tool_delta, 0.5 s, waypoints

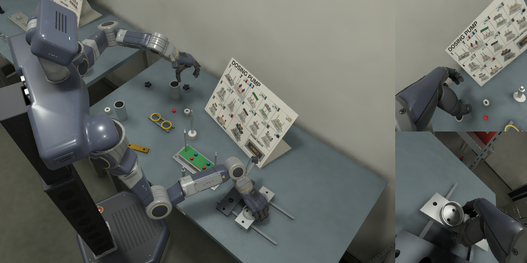R 222 1242 562, -2 100 0, 77 1 -64, 51, tips 16 14 125, 21 80 126, 4 80 126, -12 81 121, -27 81 109. L -49 1009 1072, -1 100 0, -89 -1 -45, 62, tips 15 -8 125, 24 -85 125, 7 -85 125, -10 -41 66, -22 -39 59. Base. Camera 2123, 0 79 61, 100 0 0

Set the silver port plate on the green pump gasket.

R508476395499501473485t502541487i499477496m500486497r500496499l500499500 L500501499500500500499t500500500i500500500m500500500r500500500l500500500 B500500500
